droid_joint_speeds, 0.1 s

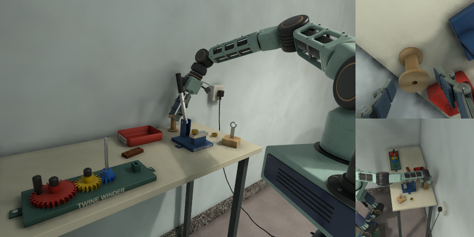R joints 19 67 60 72 -33 58 -63, 625 247 79, -3 44 -90, -100 -7 0, 71. Torso joints 319. Camera -257 454 316, 93 -23 -27, -23 -97 5

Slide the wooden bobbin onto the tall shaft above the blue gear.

[0.00, 0.01, 0.00, -0.01, 0.00, 0.00, -0.01, 0.70, 0.000]
